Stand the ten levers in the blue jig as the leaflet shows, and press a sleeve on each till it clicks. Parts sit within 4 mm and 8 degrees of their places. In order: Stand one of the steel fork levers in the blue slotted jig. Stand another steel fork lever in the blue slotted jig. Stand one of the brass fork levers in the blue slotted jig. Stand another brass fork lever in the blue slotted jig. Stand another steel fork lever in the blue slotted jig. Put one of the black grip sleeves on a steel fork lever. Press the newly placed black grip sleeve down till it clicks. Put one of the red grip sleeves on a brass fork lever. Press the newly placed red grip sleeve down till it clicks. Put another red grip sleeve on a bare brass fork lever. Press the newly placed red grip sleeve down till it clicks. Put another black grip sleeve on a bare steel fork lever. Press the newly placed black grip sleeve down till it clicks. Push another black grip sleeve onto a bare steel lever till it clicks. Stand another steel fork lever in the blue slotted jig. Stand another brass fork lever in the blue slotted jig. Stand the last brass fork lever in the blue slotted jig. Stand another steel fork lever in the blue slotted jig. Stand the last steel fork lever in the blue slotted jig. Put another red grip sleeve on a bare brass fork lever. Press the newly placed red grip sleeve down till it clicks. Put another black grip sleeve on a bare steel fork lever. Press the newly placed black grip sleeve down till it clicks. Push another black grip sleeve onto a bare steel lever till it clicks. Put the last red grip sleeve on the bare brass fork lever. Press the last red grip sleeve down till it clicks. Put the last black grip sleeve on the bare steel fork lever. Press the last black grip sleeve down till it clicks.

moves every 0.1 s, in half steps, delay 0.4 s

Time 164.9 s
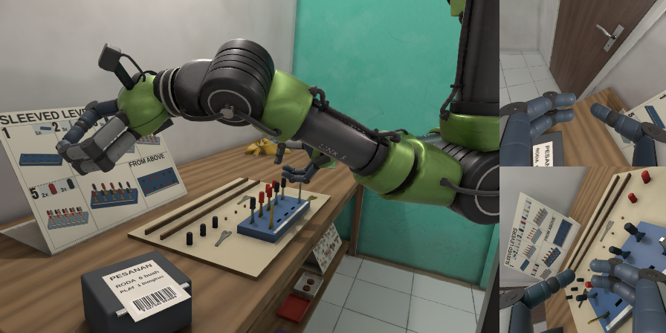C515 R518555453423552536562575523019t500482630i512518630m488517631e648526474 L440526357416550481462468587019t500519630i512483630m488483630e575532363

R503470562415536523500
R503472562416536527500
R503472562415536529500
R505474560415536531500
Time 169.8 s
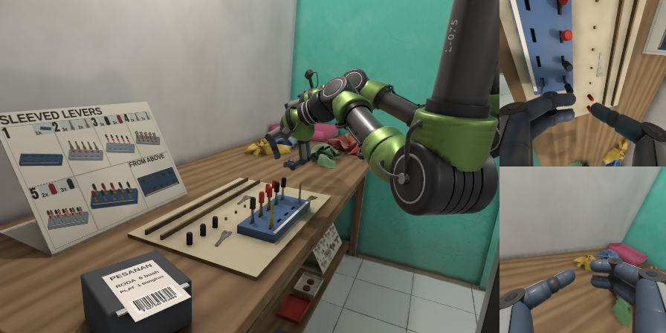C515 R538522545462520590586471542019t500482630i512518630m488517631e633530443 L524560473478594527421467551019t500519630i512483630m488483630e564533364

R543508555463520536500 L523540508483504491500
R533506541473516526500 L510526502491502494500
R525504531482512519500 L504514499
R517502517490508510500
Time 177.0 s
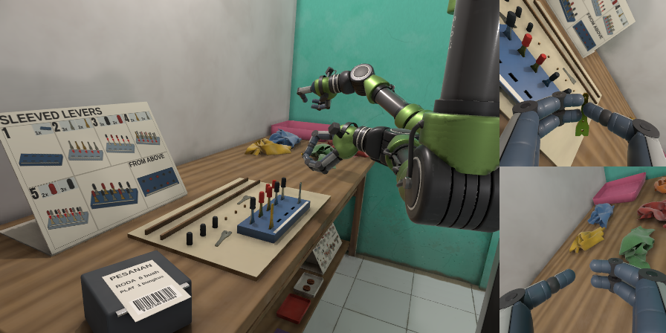C515 R552526566470550581594532515019t500482630i512518630m488517631e621532450 L535553468418544537499435576000t500509629i512493630m488492630e562532352

L483548460468516553500
L488548477472512542500
R502500500 L490546488476508532500
L491542496482504519500
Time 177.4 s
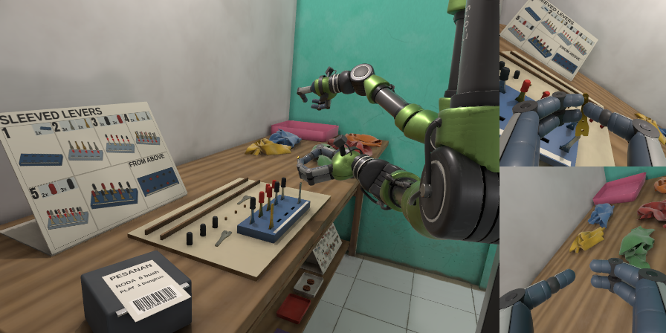C515 R552525566470550581594532515019t500482630i512518630m488517631e621532450 L530555458412511546537457582000t500509629i512493630m488492630e561530338

L494534499488502510500
hold
L498510500
L500502500498500500500
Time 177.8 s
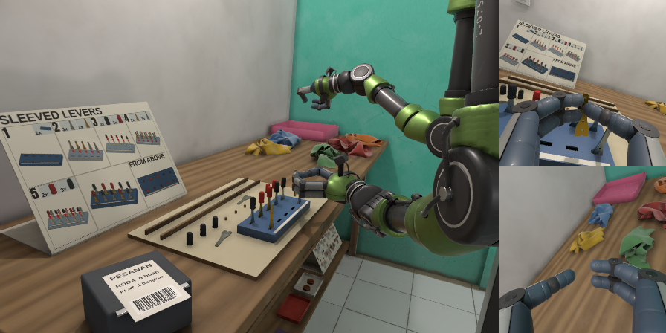C515 R552526566470550581594532515019t500482630i512518630m488517631e621532450 L528563454414498551551481584000t500509629i512493630m488492630e563529334

hold
hold
hold
L502506498500502500500
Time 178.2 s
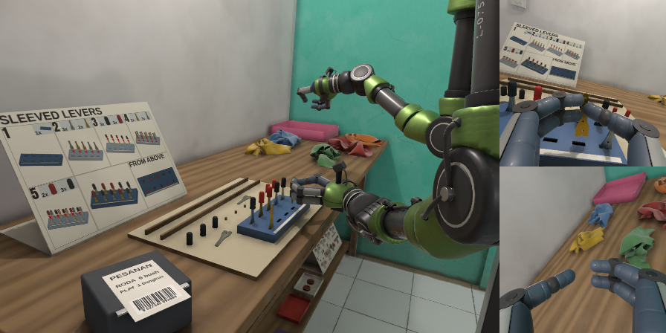C515 R552526566470550581594532515019t500482630i512518630m488517631e621532450 L527566454414497552552485584000t500509629i512493630m488492630e564529335

L505514497m500503499
L504518499500504500500
L502516498
L500512500
L498510500
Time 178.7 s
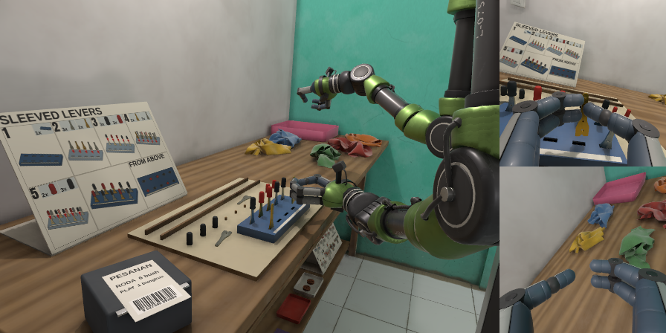C515 R552526566470550581594532515019t500482630i512518630m488517631e621532450 L527566454415498552552486584000t500509629i512493630m488492630e564529335

L496508497
L497506495498500502500
L500504498491500504500
L504504503486500508500
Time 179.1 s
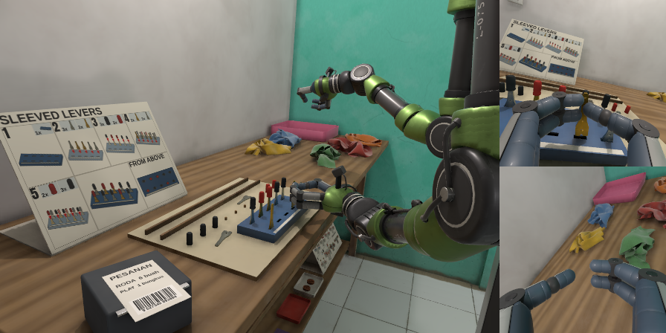C515 R552526566470550581594532515019t500482630i512518630m488517631e621532450 L528569454415498553553486584000t500509629i512493631m488492631e564529336

L507508507482500511500
L506510509482500511500
L507512507484500509500
L505512505
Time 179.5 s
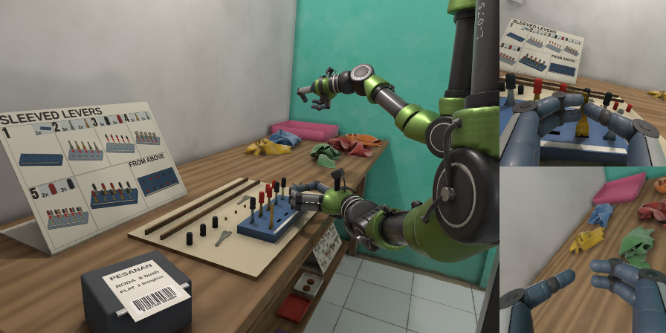C515 R553526566470550581594532515019t500482630i512518630m488517631e621532450 L527570454416498553553487584000t500509629i512493631m488493631e564529336

L504512501493500503500
L502510500
hold
hold
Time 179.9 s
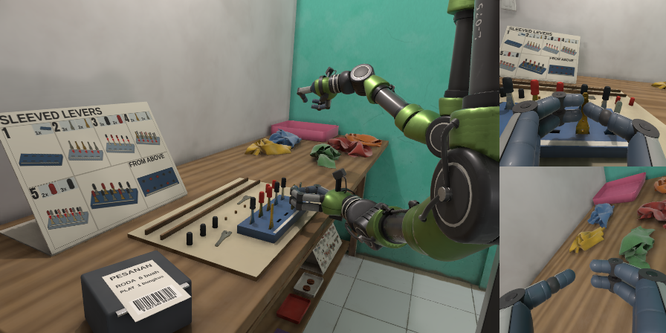C515 R552526566470550581594532515019t500482630i512518630m488517631e621532450 L528572456416498553553499584000t500509629i512493631m488493631e564529337

hold
L500500498t500496498
Lt500499499i500501499m500501499
Lt500501500i500499500m500499500
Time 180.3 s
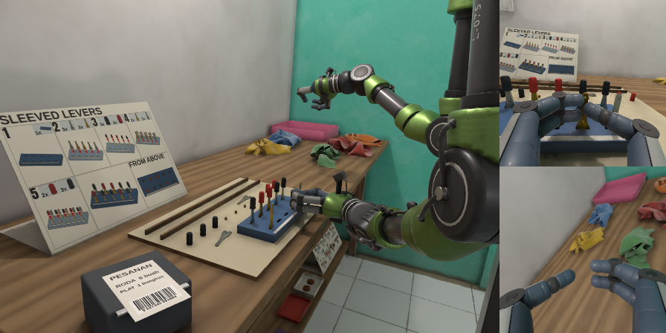C515 R552526566470550581594532515019t500482630i512518630m488517631e621532450 L528574456416499554553502584000t500509629i512493631m488492631e564530337

Lt500502500i500498500m500497500
Lt500504500i500496500m500496500
Lt500505500i500493500m500494500
hold
Lt500502501
L502496498502500500500t500501501i500499500
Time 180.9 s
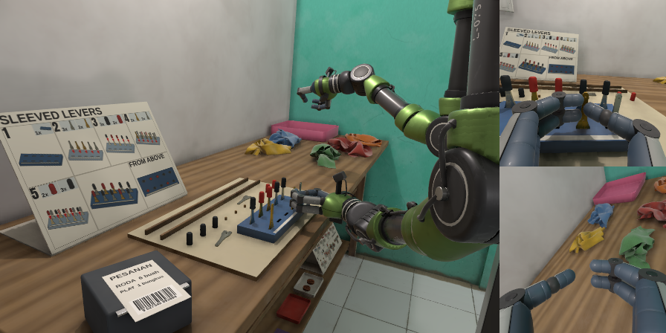C515 R552526566470550581594532515019t500482630i512518630m488517631e621532450 L528574456416499554554502584001t500510629i512492631m488492631e564530337

L514486492504504501500
L523474486504506499500
L527466485507506493500
L523460488512502488500
